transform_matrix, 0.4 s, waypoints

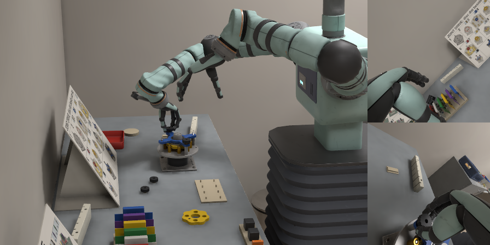R 469 -310 116, 0 0 -100, -79 -61 0, 20, tips 13 24 104, 18 56 105, 3 56 105. L 437 239 404, 0 0 -100, -100 0 0, 81, tips 13 10 103, 18 -89 104, 3 -90 105. Base. Camera 643 1691 859, -11 -93 -34, -99 11 0
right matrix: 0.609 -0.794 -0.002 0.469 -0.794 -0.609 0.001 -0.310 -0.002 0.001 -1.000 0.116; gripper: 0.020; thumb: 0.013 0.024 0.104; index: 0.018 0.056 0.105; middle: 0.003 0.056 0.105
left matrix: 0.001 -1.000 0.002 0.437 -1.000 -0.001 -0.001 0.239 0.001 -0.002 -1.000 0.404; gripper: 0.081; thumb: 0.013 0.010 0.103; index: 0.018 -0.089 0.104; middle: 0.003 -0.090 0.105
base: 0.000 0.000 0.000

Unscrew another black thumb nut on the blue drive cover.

right matrix: 0.672 -0.741 -0.004 0.468 -0.741 -0.672 -0.002 -0.308 -0.001 0.004 -1.000 0.117; gripper: 0.005; thumb: 0.013 0.039 0.099; index: 0.017 0.045 0.102; middle: 0.004 0.051 0.103
left matrix: 0.001 -1.000 0.003 0.437 -1.000 -0.001 -0.001 0.239 0.001 -0.003 -1.000 0.404
